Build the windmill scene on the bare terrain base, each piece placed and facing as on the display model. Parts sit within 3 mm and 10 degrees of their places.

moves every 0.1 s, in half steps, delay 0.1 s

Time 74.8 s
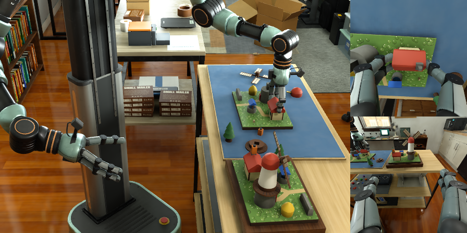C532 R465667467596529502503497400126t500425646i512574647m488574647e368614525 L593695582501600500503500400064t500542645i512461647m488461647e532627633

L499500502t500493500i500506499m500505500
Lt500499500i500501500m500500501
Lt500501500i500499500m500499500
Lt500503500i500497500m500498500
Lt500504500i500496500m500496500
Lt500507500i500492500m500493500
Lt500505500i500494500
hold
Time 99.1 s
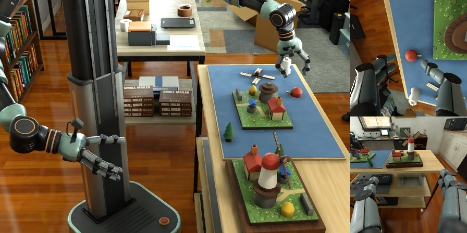C532 R465667468596529502503497400126t500425646i512574647m488574647e368614525 L619684626533594497407533517053t500535645i512466647m488465647e540609677

L523500604513502505500
L517500602515500514500
L511498605517500521500
L506498606517500524500
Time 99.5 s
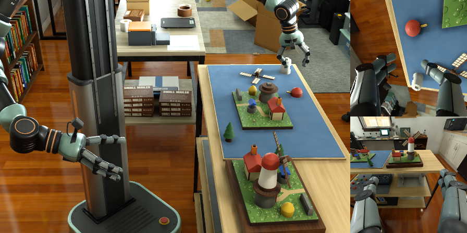C532 R465667468596529502503497400126t500425646i512574647m488574647e368614525 L623684648525597507405523521053t500535645i512466647m488465647e544600683

L503500606517500524500
L501504602516500522500
L501506602512500520500
L500510584510500516500
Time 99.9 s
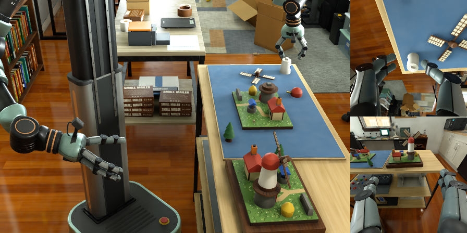C532 R465667468596529502503497400126t500425646i512574647m488574647e368614525 L624685670509598517403505522053t500535645i512466647m488465647e548597682

L499512553507502508500
L499512527505502504500
L499504512
hold
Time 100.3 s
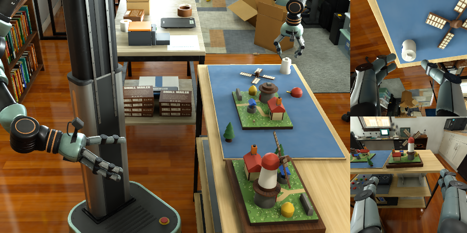C532 R465667468596529502503497400126t500425646i512574647m488574647e368614525 L624687677505598520403500523053t500535645i512466647m488465647e549598679

hold
L497498500500500500500
hold
hold
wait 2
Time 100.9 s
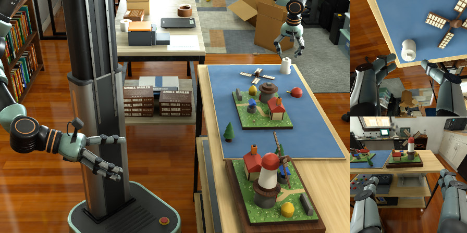C532 R465667468596529502503497400126t500425646i512574647m488574647e368614525 L624687677505598520403500523053t500535645i512466647m488465647e549598679

hold
L496496499
hold
hold
L499498502
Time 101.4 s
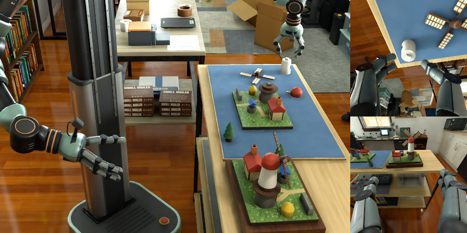C532 R465667468596529502503497400126t500425646i512574647m488574647e368614525 L623687677505598520403500523053t500535645i512466647m488465647e549598680

L499500502
L499512502
L498526503
L499542504
L501548506
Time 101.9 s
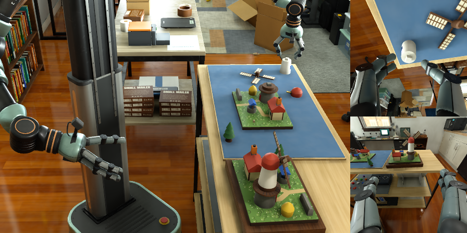C532 R465667468596529502503497400126t500425646i512574647m488574647e368614525 L624691677505598520403500523053t500535645i512466647m488465647e549602675

L499542504
L498526503
L498510503
hold
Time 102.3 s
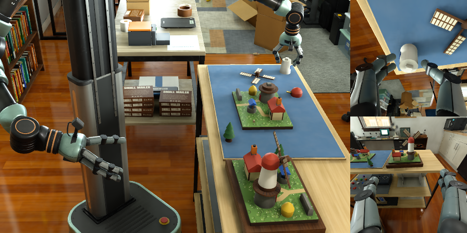C532 R465667468596529502503497400126t500425646i512574647m488574647e368614525 L624699678505598520403500523053t500535645i512466647m488465647e551605669

hold
hold
Lt500496500i500504500m500504500
Lt500495500i500505500m500505500
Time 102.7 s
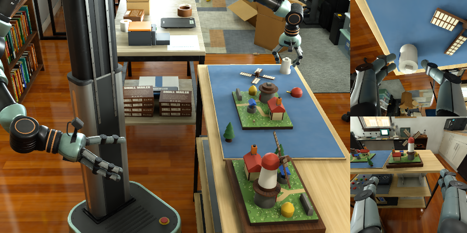C532 R465667468596529502503497400126t500425646i512574647m488574647e368614525 L624699678505598520403500523049t500534645i512467647m488467647e551605669

Lt500495500i500505500m500505500
Lt500495500i500505500m500505500
L497498500t500495500i500505500m500505500
Lt500495500i500505500m500505500
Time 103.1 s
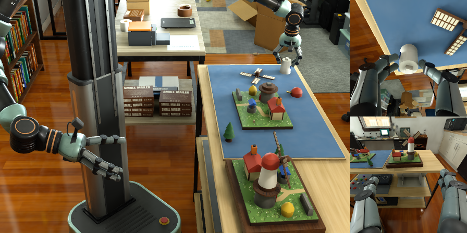C532 R465667468596529502503497400126t500425646i512574647m488574647e368614525 L624699678505598520403500523038t500528646i512473647m488473647e550605669

Lt500499500i500505500m500505500
Lt500501500i500502500m500505500
Lt500498500m500501500
Lt500492498i500504499m500503499
